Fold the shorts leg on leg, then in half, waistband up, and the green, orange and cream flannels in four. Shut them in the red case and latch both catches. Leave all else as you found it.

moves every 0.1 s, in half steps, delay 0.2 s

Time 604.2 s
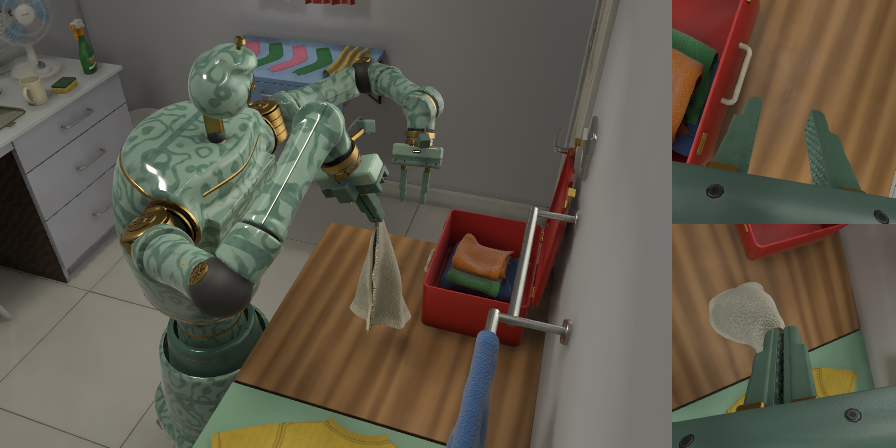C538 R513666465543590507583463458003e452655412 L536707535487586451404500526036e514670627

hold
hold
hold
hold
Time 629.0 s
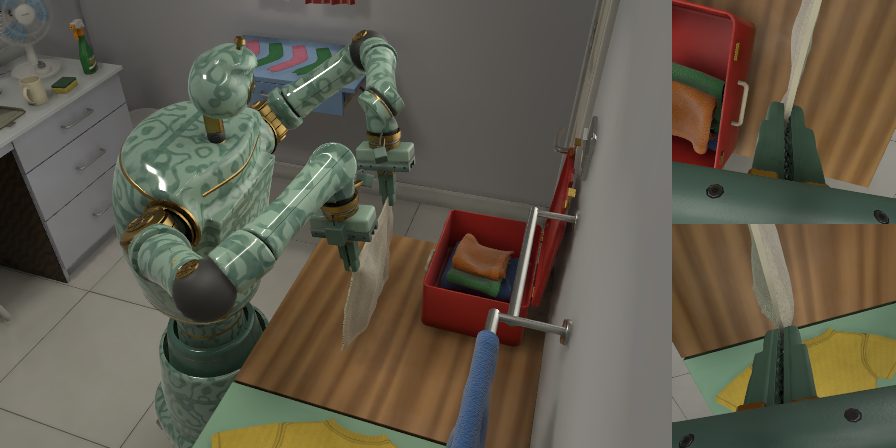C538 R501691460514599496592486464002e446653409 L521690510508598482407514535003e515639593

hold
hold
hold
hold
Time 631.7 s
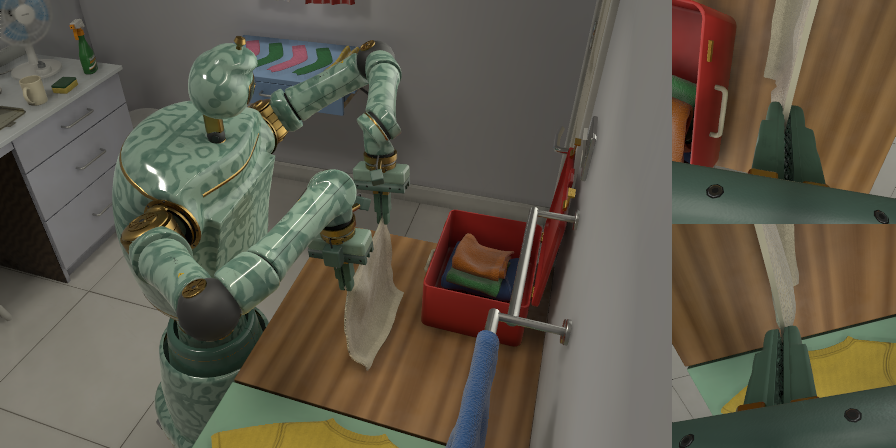C538 R497704461510599498593490464002e447661406 L517704512504598483407510536003e518646594

R466524513503500509500 L465524514503500509500
R466526513503500509500 L466526513503500508500
R466528513505500509500 L466528513503500508500
R468530513505500509500 L466530513503500509500
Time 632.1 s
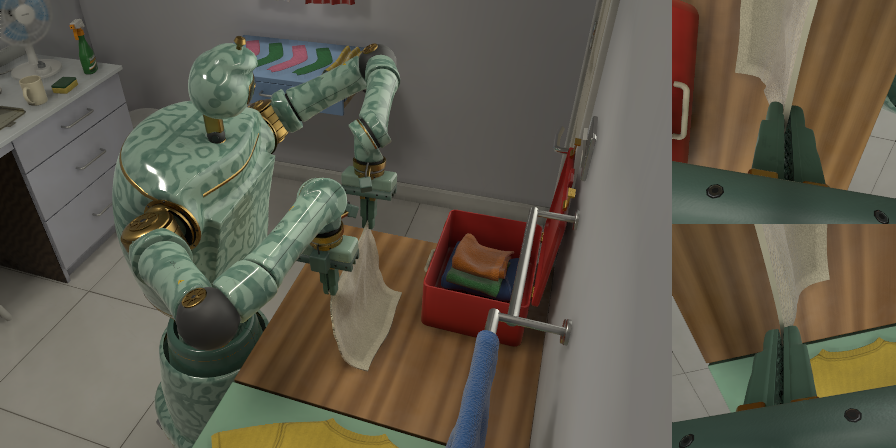C538 R489710464503600500593497464002e446664405 L509709515497599486407502536003e520649594

R468532513503500509500 L466532513503500509500
R466536513503500509500 L466536513503500509500e505514496
R466538513503500508500 L466538513503500509500
R470538510503500508500 L468538513503500509500
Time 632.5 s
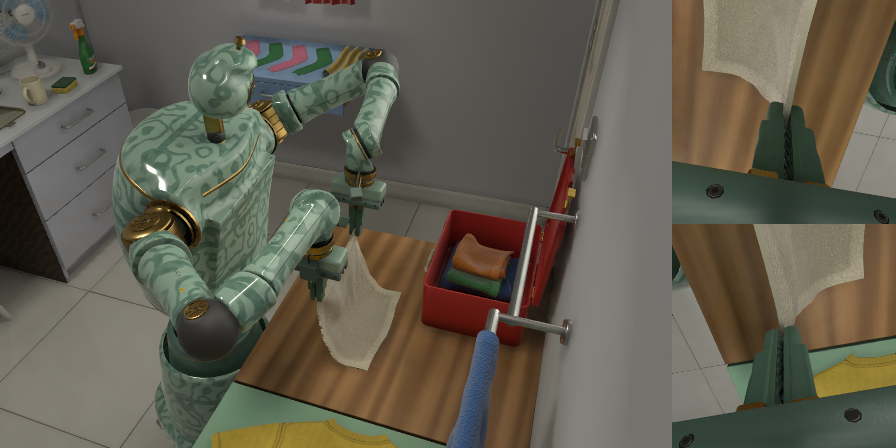C538 R482717467496600503593505464002e446669404 L502716518491599488407496536003e521653595

R473536509503500509500 L474536511503500508500
R480534509503500509500 L481534506504500507500
R487532504505500509500 L487532504505500509500
R498528501504500507500 L496528501503500509500
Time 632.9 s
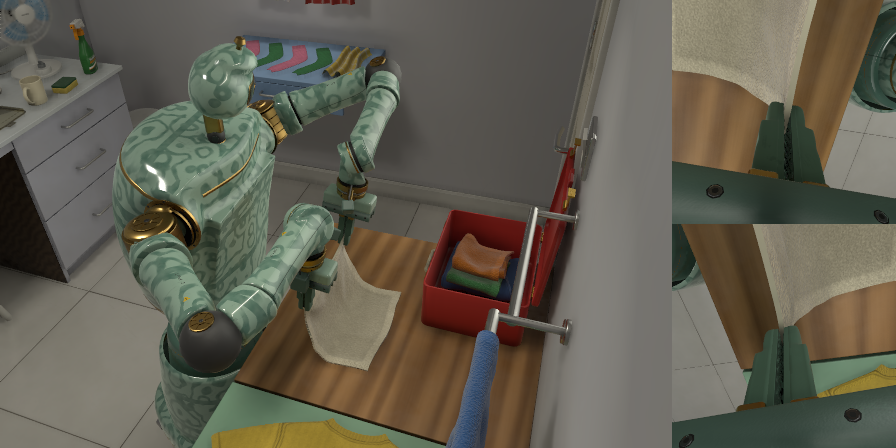C538 R476725469490599505593511464002e446675403 L496725520485598490407489536003e523657594

R508524497503500508500 L508524497503500508500
R515520495503500509500 L515522495503500508500
R520518491503500509500 L521520493503500509500
R524520490503500508500 L523520492503500509500
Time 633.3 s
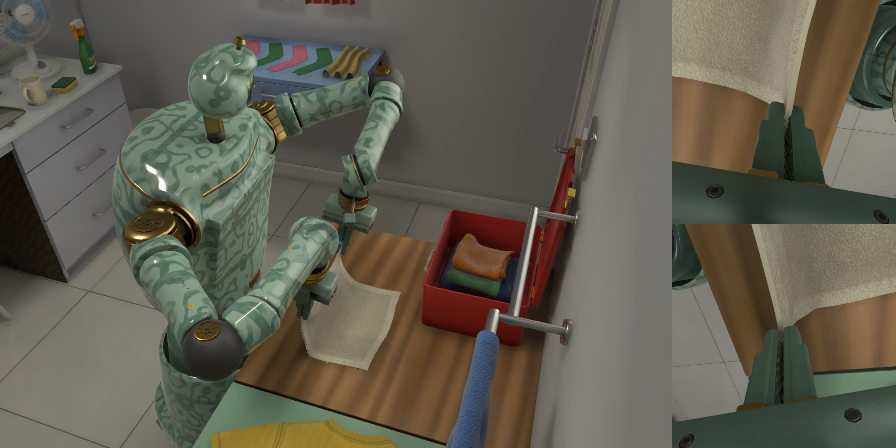C538 R475732470484598508592518465002e447679403 L495732520478597493408482535003e524662592

R525520492504500507500 L525520492503500508500
R527522491504500505500 L526522489502500506500
R528526489502500506500 L528526489504500505500
R530528488502500506500 L530528490504500505500
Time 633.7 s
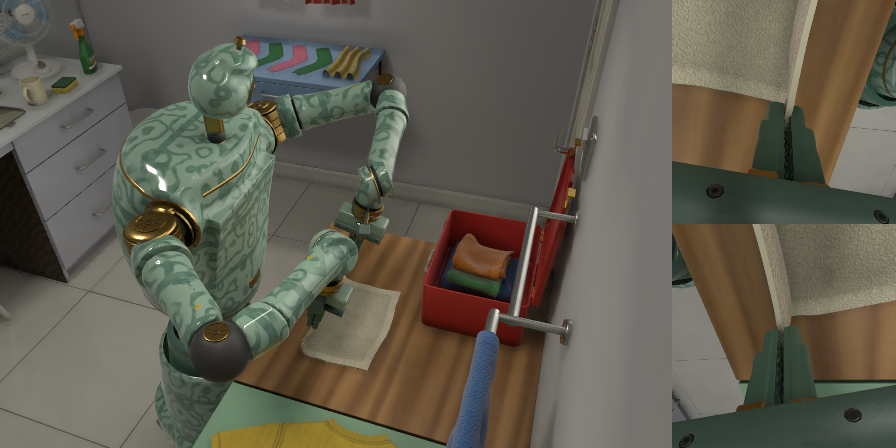C538 R480737468477597511590526465002e449682404 L500736518472596495410475535003e525666591

R532526489502500506500 L530528490502500506500
R524520490502500506500 L524522490502500506500
R516514492 L517514494501500504500
R508506497 L508506497
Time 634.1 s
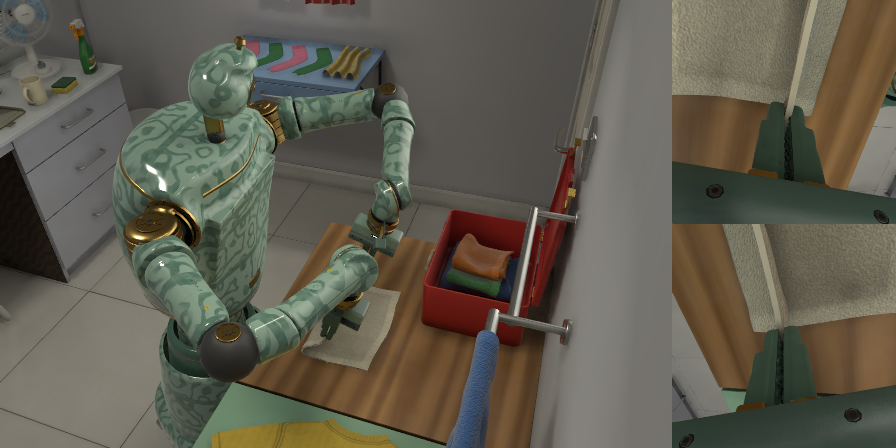C538 R487743465472595512589531466002e452684407 L507742516467594498411470534003e526671587

R500500500500500500500
hold
hold
hold
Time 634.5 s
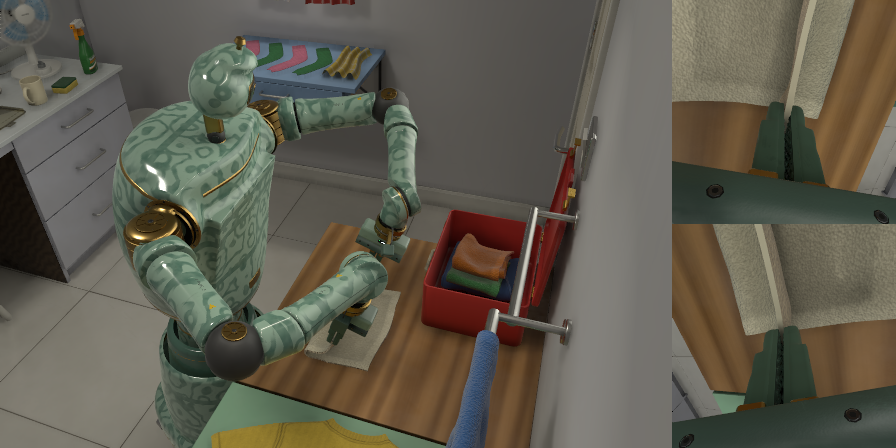C538 R489745464471595513588532466002e453685407 L509744515466594498412468534003e527673585

R504502499 L504502499499500496500
R509506497499500498500 L509506495497500492500
R517510494498500494500 L515510493496500489500
R525514492497500492500 L523512492493500485500
R530516490497500492500 L528516489492500484500
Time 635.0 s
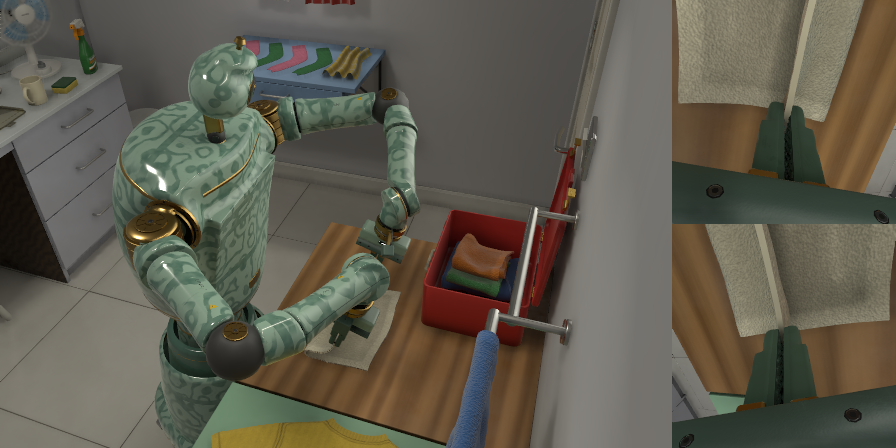C538 R491746463472595513589531466002e453685408 L511746514469595497410472535003e527672585

R534518487498500494500 L530518488494498481500
R534520487498500494500 L532518487494500481500
R534520487497500492500 L532518487492500482500
R532516487497500491500 L528518489492500484500
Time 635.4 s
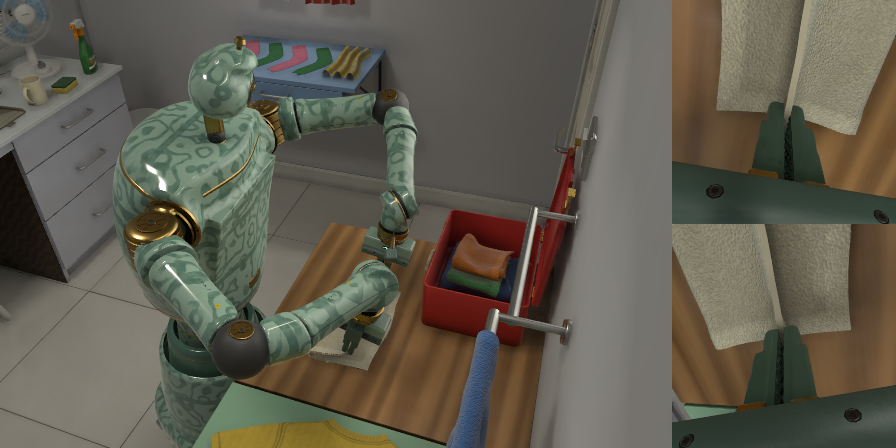C538 R498750461476596511590526465002e455686409 L517749512482598492407486535003e527673585

R528514489497500492500 L525516492492500484500
R519510494496500495500 L519510494495500485500
R511506496 L511506494496500489500
R506502498499500496500
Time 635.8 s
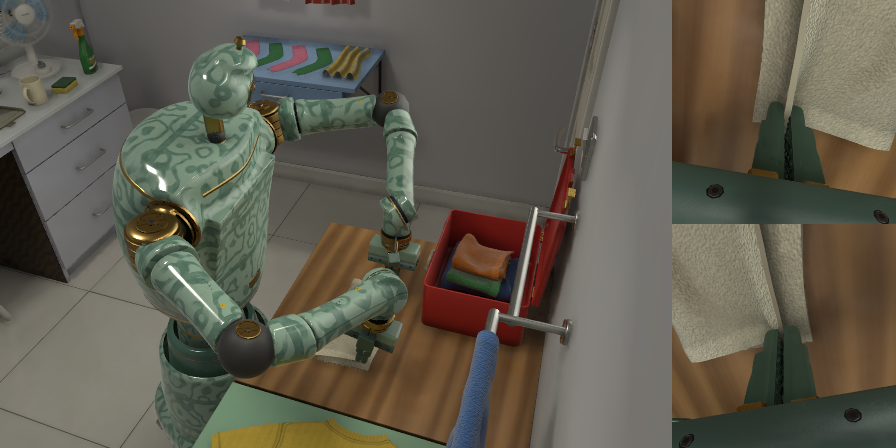C538 R505754458481598509591521465002e457687411 L524753509494599487407499536003e527674584

L500500500499500496500
L498498501499500498500
hold
R498500501500500500510 L500498500500500500510
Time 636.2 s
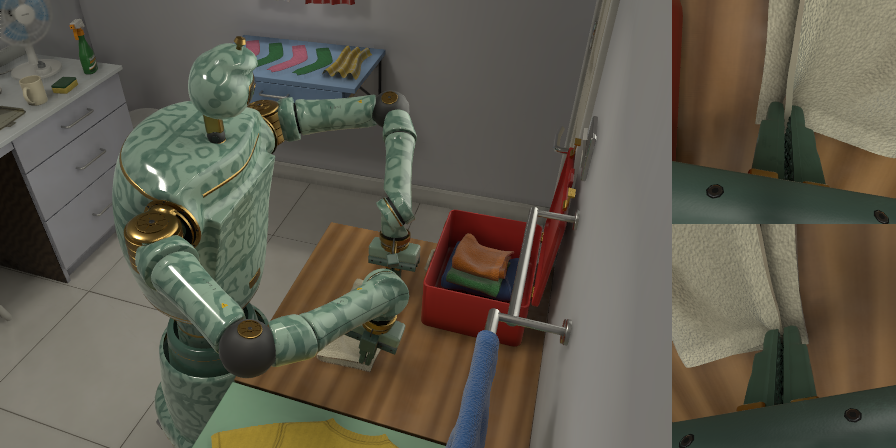C538 R506755458483598508592519465002e457688411 L525754509498599485407504536003e527674584

R500500500500500500507 L500500500500500500507
L500500500
L501500502500500500497
hold
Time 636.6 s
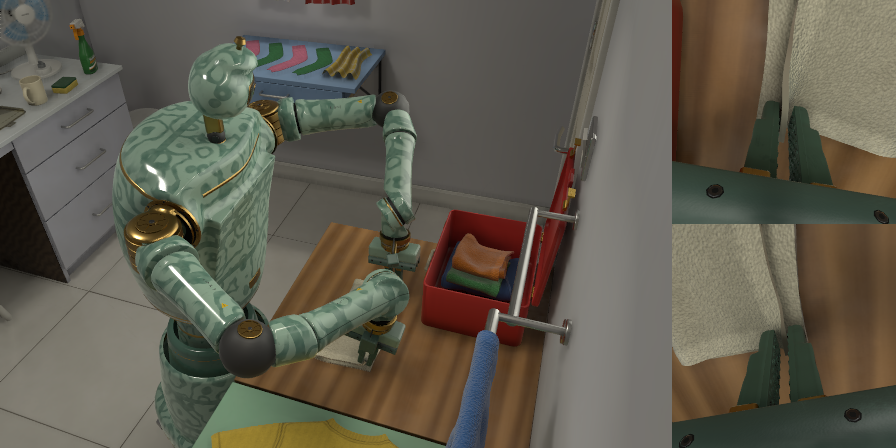C538 R506755458483598508592519465009e458688411 L525754509498599485407504536010e527674584

L500498500500500500505
hold
hold
hold
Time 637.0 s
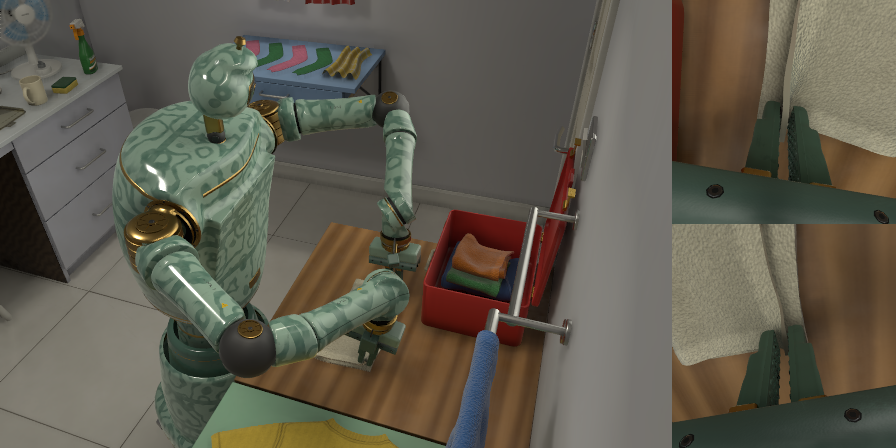C538 R506755458483598508592519465009e458688411 L525754509498599485407503536008e527674584

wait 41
R500498500500500500508 L498500501500500500509
L500498500
R502498499500500500510 L502498499500500500508
R504498499
R504498499 L500498500
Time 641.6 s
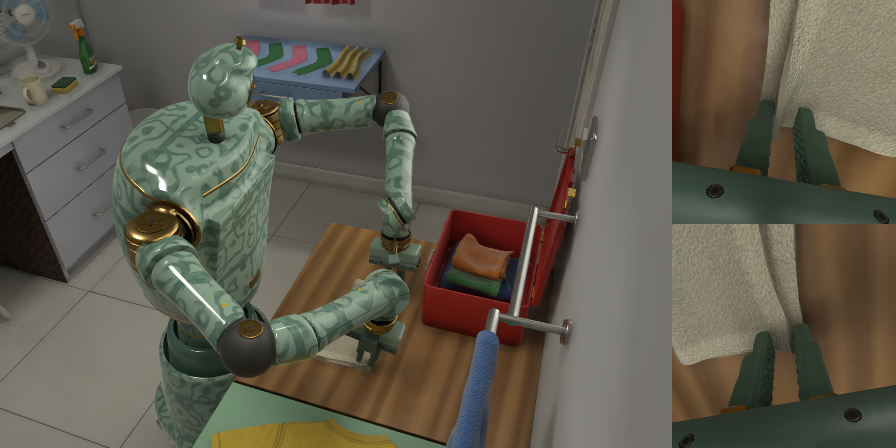C538 R506755458483598508592519465026e458688411 L525754509498599486407503536026e527674584

R503492497499500498500 L500492500499500498500
R505486496498500494503 L500484500499500496503
R507480496497500492500 L500476500498500494500
R507474496498500494500 L502472499498500494500
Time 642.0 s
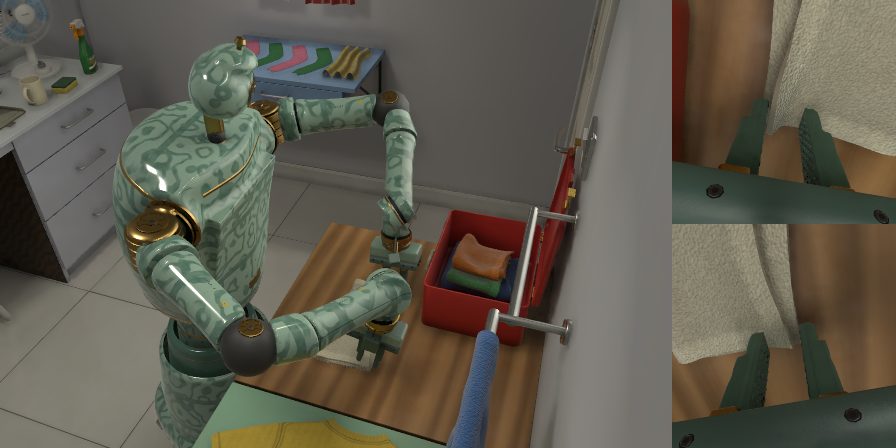C538 R507754457484598508592518464029e458687411 L525753508499599485407504536029e527674584

R507472496498500494500 L500472500499500496500
R505474496498500494500 L500474500499498496504
R503478495500500494500 L499478498499486496500
R500482494502500493500 L495482497500472500503
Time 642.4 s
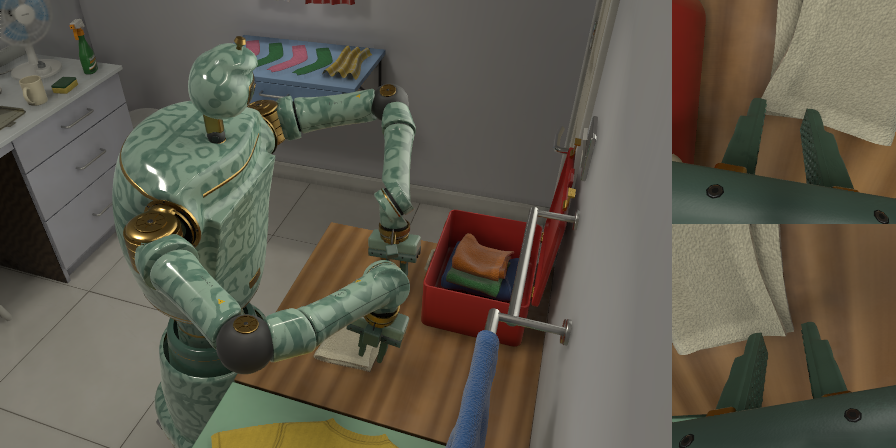C538 R509748456489599506593513464028e457684411 L526747508503599484407508536033e526670585

R497482492502500493500 L492482494500468500500
R497482491502500493503 L491482492499470498500e497482491
R496484487502502493500 L487484492500470500500
R495484485502502493500 L484484490500472500505
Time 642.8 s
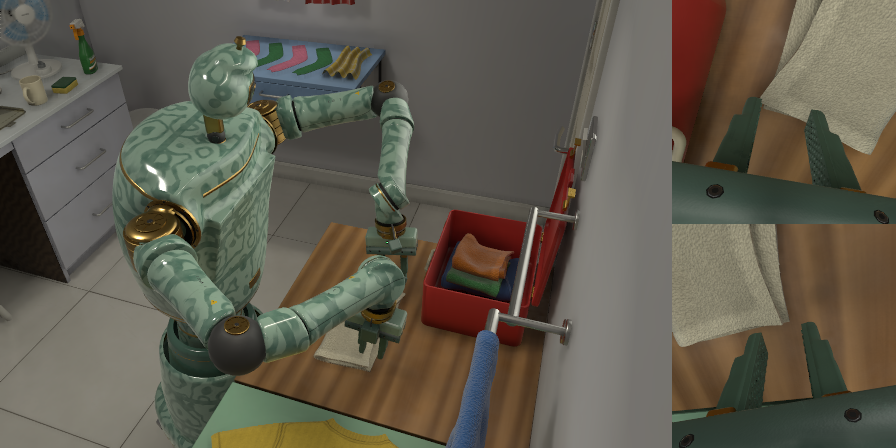C538 R509744454494600507593508464028e454683408 L525743507507599484402509516036e526667585

R494484483502500493500 L484484489500474500500
R494484481502500493500 L483486487500476500503
R493486479502500493500 L482486485500476500500
R491486480503500495500 L480486483500476500503
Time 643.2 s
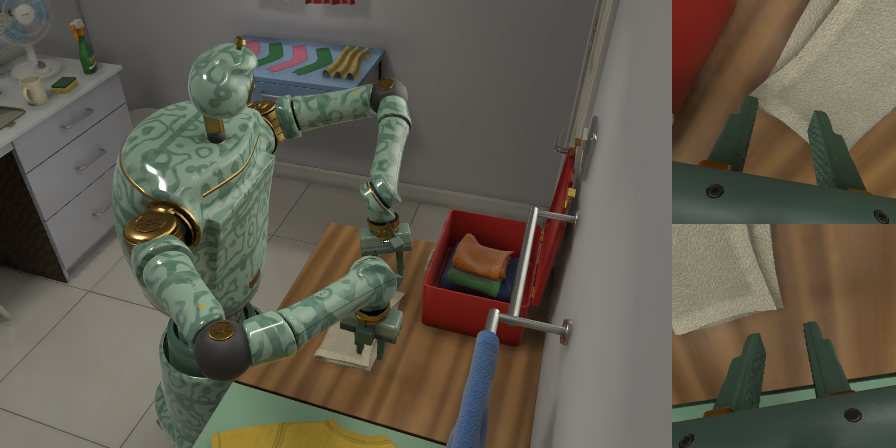C538 R508741451500600509593504464031e450682405 L521740505510599486401509495044e525665582

R491484480503500495500 L480488483500476500500
R491484480502500493500 L478488484499476498503
R491486480502500493500 L480488483499476498500
R491486480503502495500 L479490482500476500500
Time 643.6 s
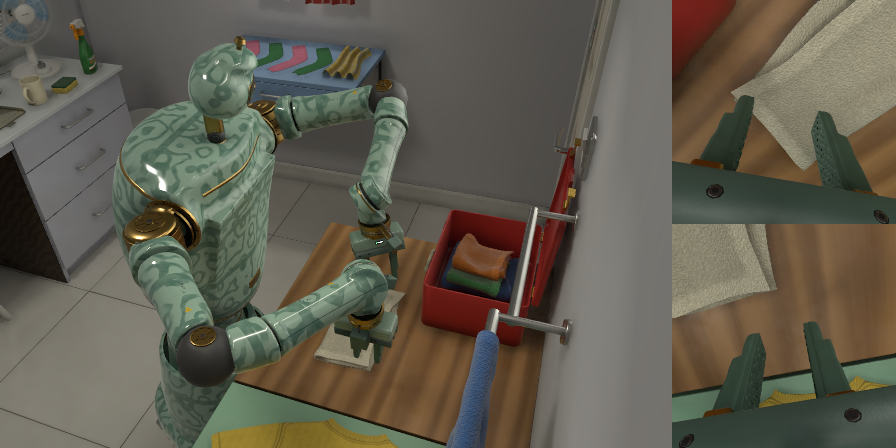C538 R507738446504599511593500464031e444681402 L517737501513599488403509476050e525663577

R494486481503502495500 L480492483500474500500
R494486481502500493500 L480494485500472500505
R492484484502500493500 L482496485500472500500
R493484485502500493500 L482498485500472500500
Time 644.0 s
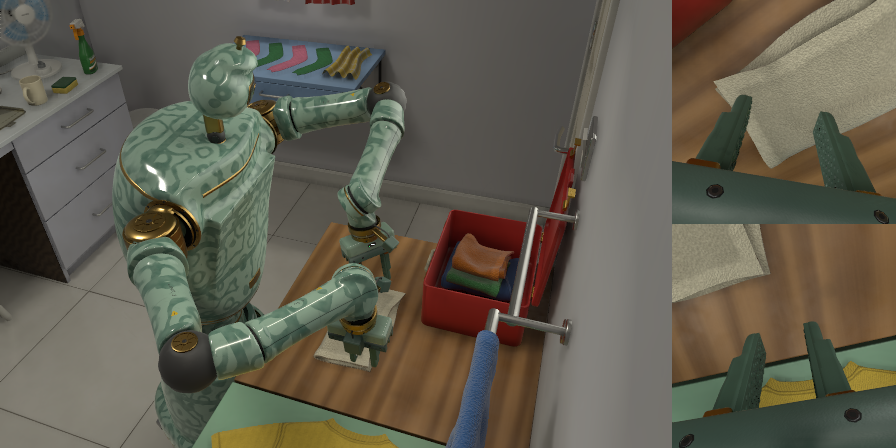C538 R505735441509599512593496463031e438680399 L513735498515598491410510458055e523662571

R493484485502500493500 L484498484497470499500
R493480485501502491500 L485502486495470497505
R493478485501502491500 L482504485493468498500
R493480485501502491500 L482506483492466501500
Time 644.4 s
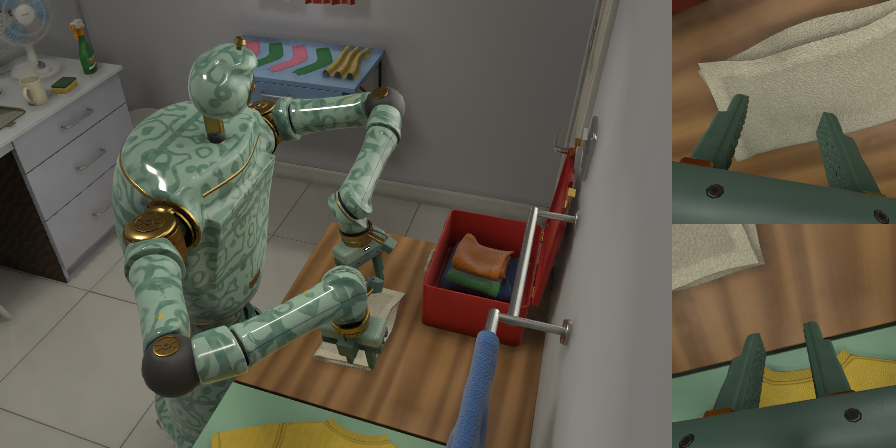C538 R504731438515598514592491463031e432680397 L509735494518598493422510438060e522662565

R493480485501502491500 L484508484492466501500
R493480485501502491503 L484508484491466499504
R494482487501502491500 L485508486491466499500
R494484489501502491500 L487508487493468498500
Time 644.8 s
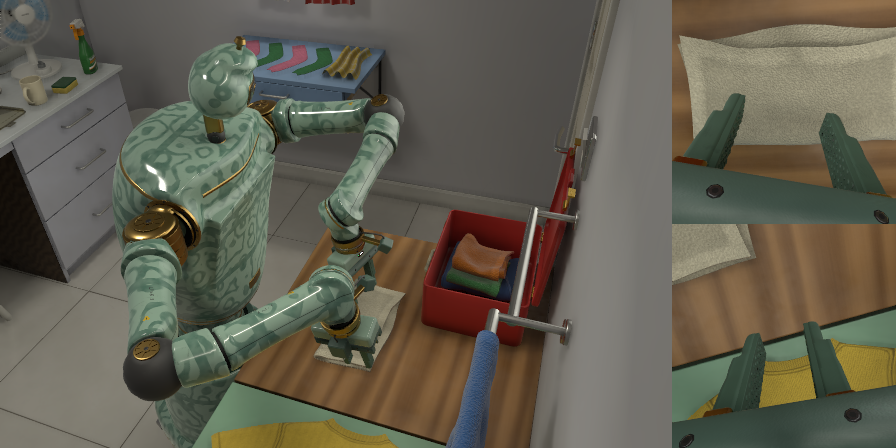C538 R503727434522596515591485461031e426679395 L506737490520598492441505420064e521665560

R495488491502500493500 L491506492493474498500
R496492495503500495500 L492502496494480500500
L497500499498488501500
L500500500500496500503
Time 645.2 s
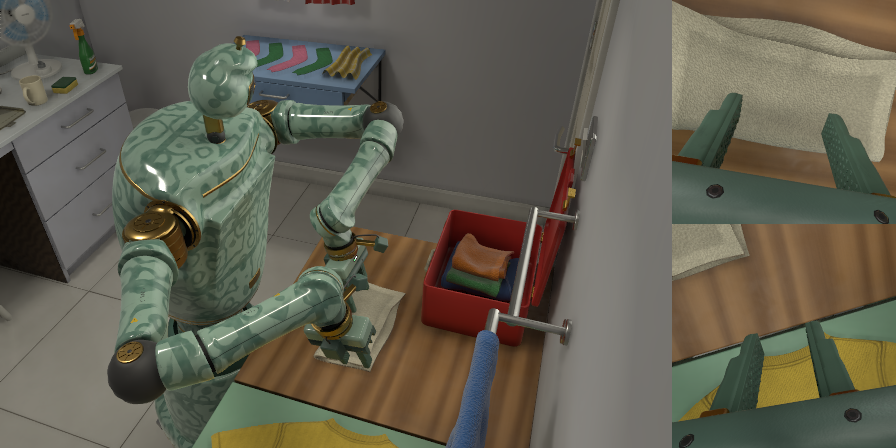C538 R502724432528595516590480460034e421679394 L503739488523597491460501408064e520667557

hold
hold
L498498501
hold
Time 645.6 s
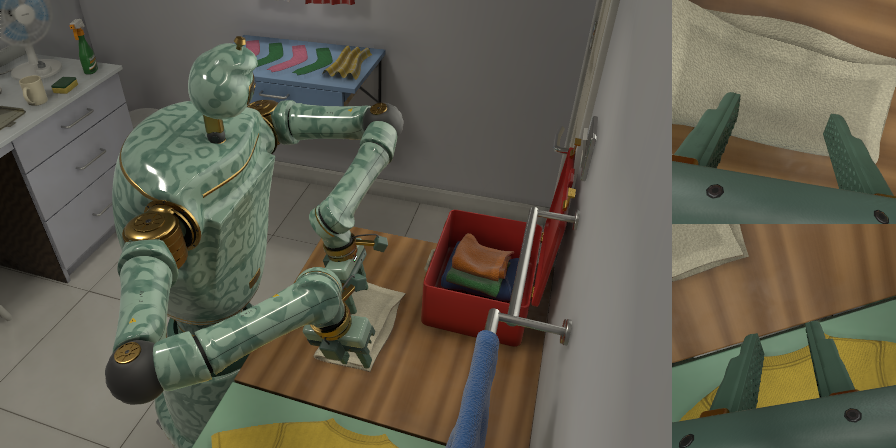C538 R502724432528595516589480460034e420679394 L503739488523597492464500407067e520668556

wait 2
L500512500
L501526497
L503542497500502500500
L503552497
L503548497
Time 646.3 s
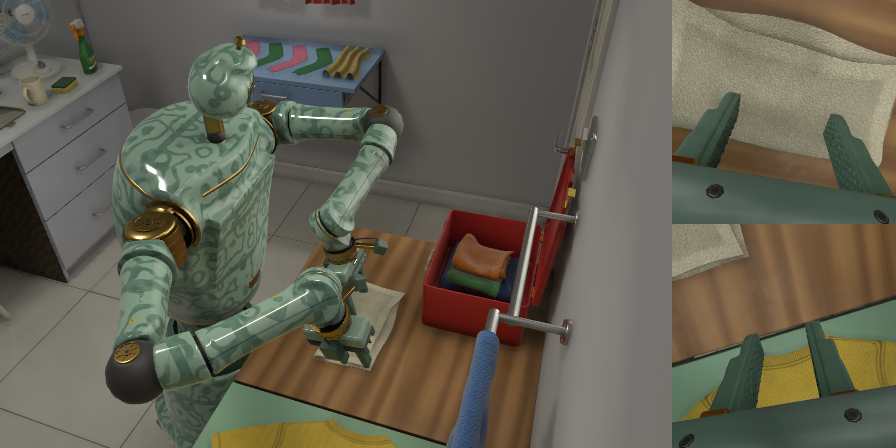C538 R502724432528595516589480460034e420679394 L503742487523597492464500407067e520670556

L501542497499502498500
L499530498
L498520501
L498514501
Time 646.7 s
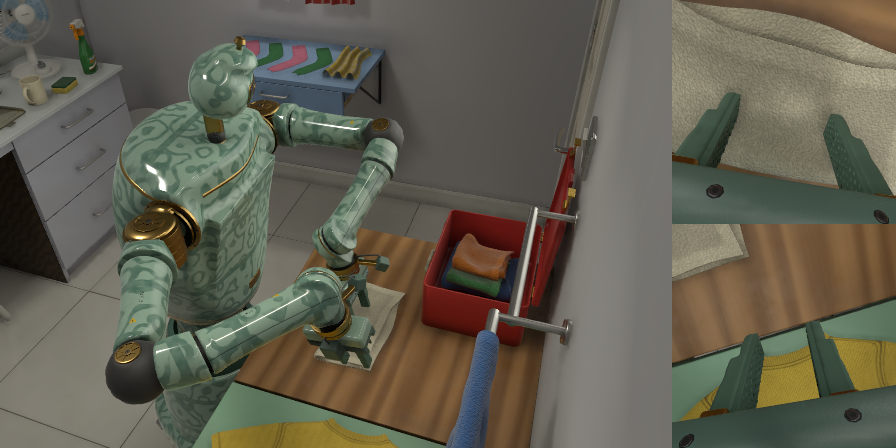C538 R502724432528595516589480460034e420679394 L504752487523597491462501407067e521677554

L500508500500500500497
L498504501
hold
hold
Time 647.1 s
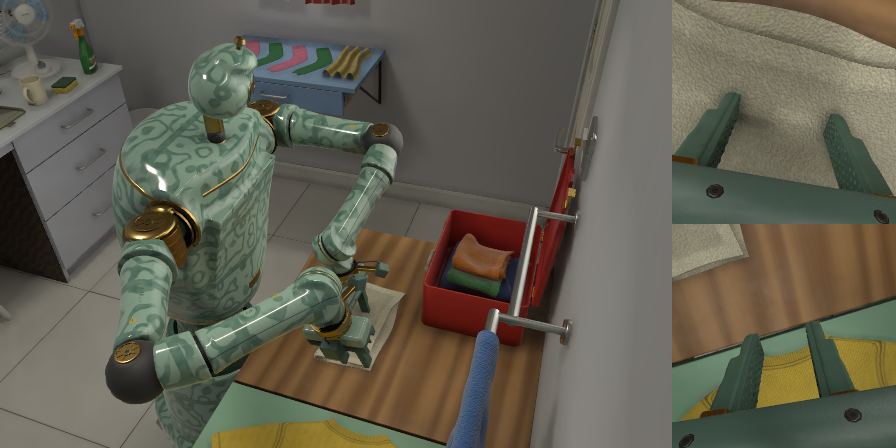C538 R502724432528595516589480460034e420679394 L504756486523597491462501407067e520679553

hold
hold
L501504502501500502496
hold
hold
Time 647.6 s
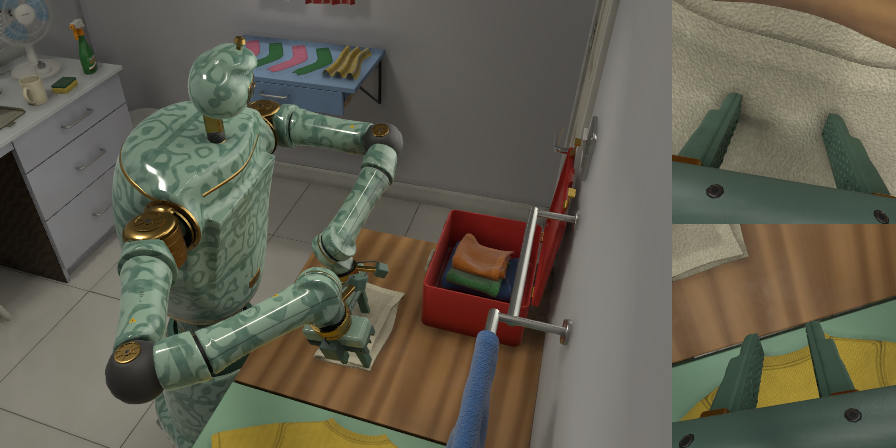C538 R502724432528595516589480460034e420679394 L504756486523597491462501407060e520679553

L501504502500500500494
hold
L499502503500500500497
hold
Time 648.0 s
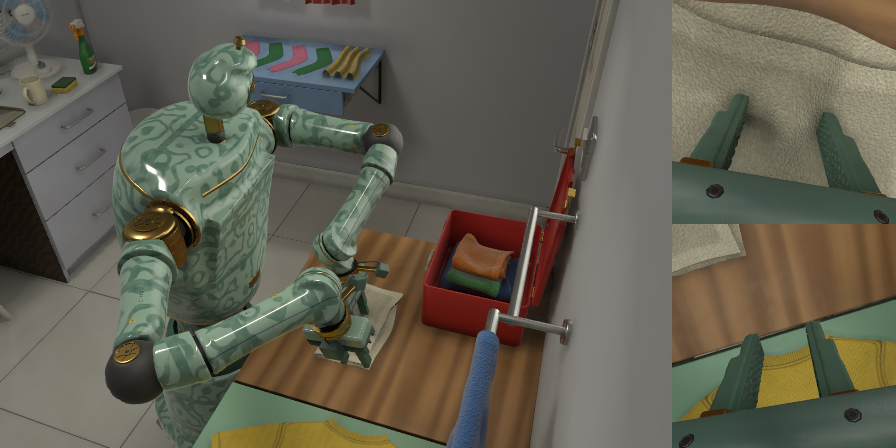C538 R501724432528595516589480460034e420679394 L504756486523597491462500407055e520679554

L500504500
L500504500500500500496
hold
hold
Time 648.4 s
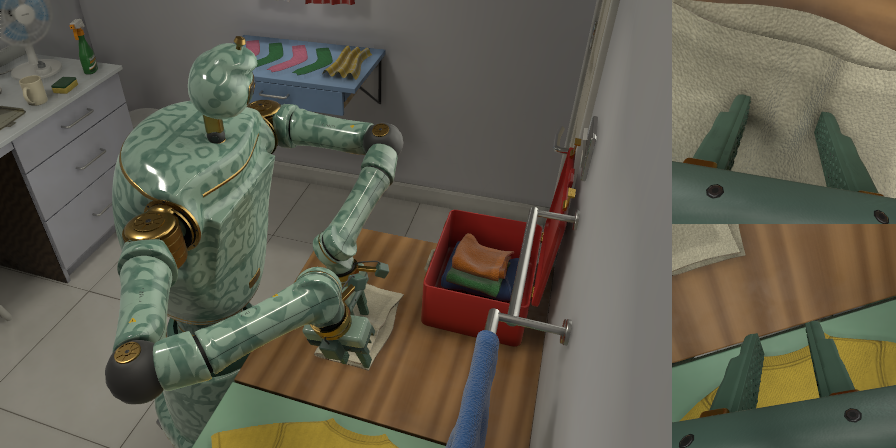C538 R501724432528595516589480460034e420679394 L504756486523597491462500407048e520679554

L499502503500500500494
hold
L501504502500500500497
hold
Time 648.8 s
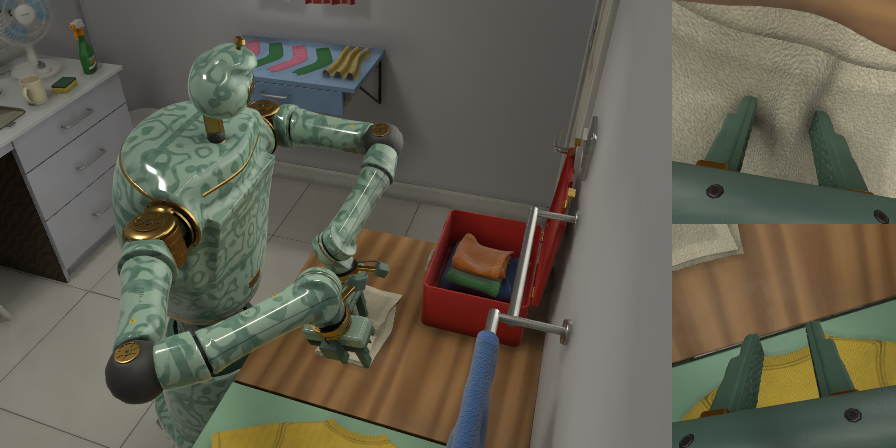C538 R502724432528595516589480460034e420679394 L504756486523597491462500407043e521679554

hold
hold
L498504501500500500496
hold
hold
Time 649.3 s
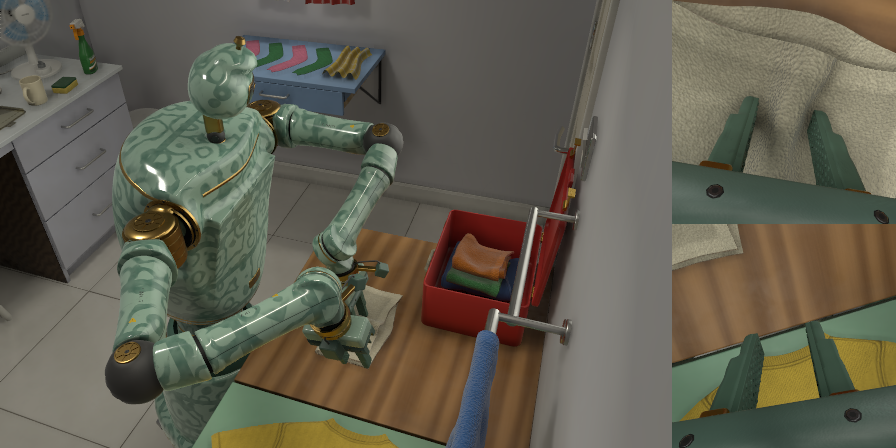C538 R501724432528595516589480460034e420679394 L504756486523597491462500407040e521679554

hold
L501504502500500500494
hold
L501504502503500501497
hold
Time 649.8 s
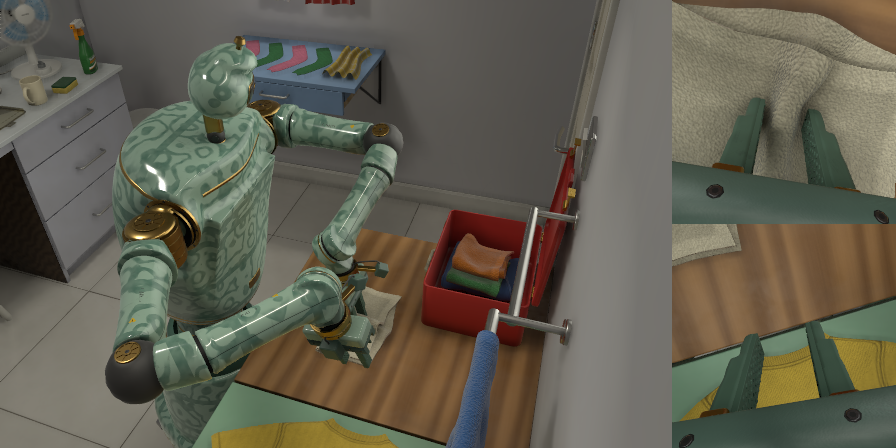C538 R501724432528595516589480460034e420679394 L504756486523597490462500407031e521679554

L500502500500500500500
hold
L501504502500500500496
hold
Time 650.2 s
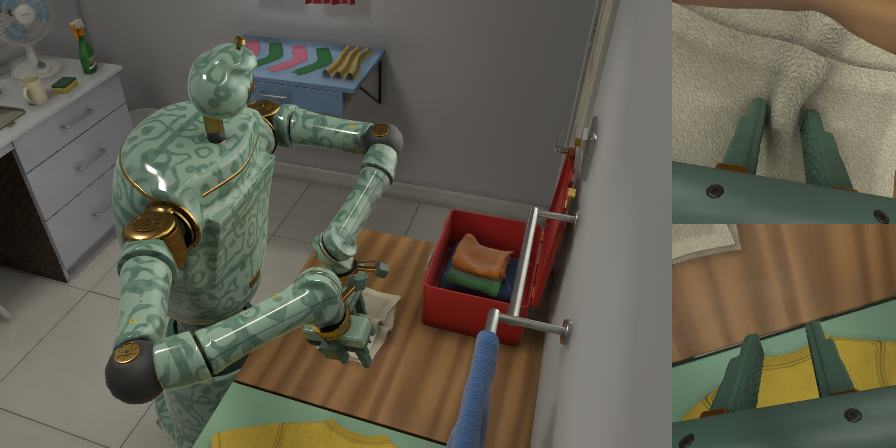C538 R501724432528595516589480460034e420679394 L504756486523597491462500407028e520679554

hold
hold
L498504501500500500494
hold
L501504502500500500497
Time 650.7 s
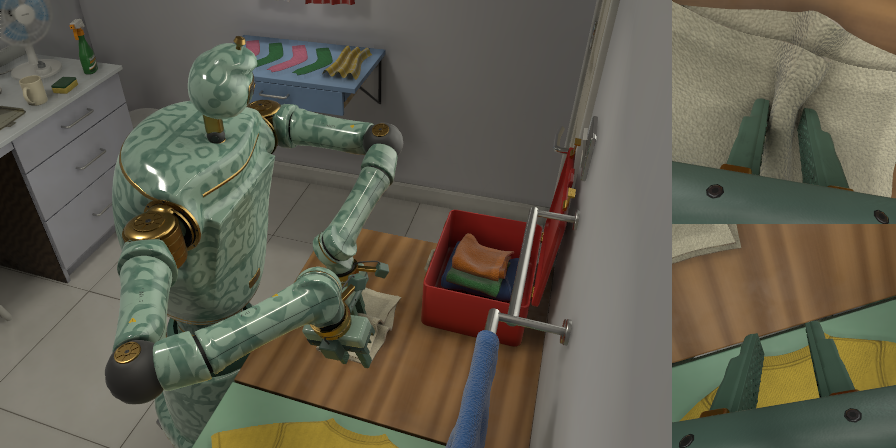C538 R501724432528595516589480460034e420679394 L504756486523597491462500407019e520679554

hold
L501504502500500500495
hold
L498504501500500500494
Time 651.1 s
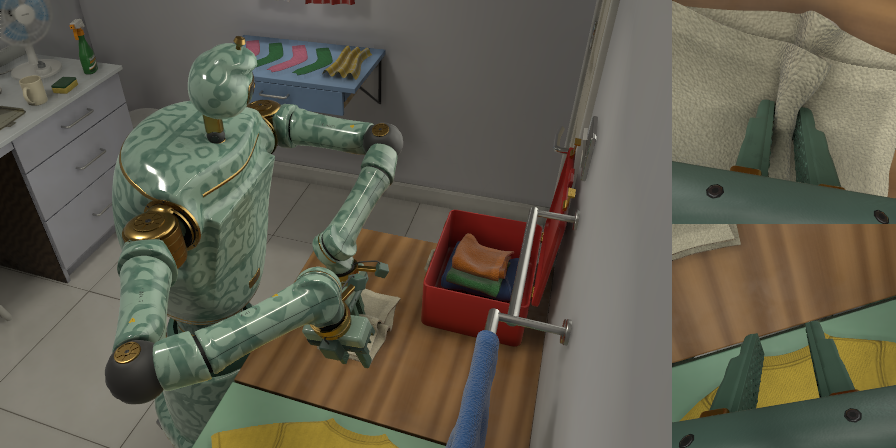C538 R501724432528595516589480460034e420679394 L504756486523597491462500407014e521679554

hold
L501504502500500500494
L501502502500500500494
L499504503500500500495
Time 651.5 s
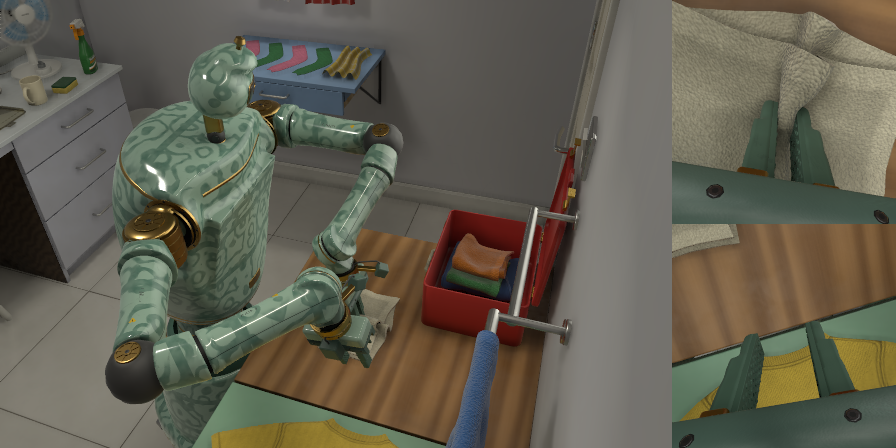C538 R502724432528595516589480460034e420679394 L504756486523597491462500407011e521679554

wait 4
L500496500
L500486500
L500472500
L500458500
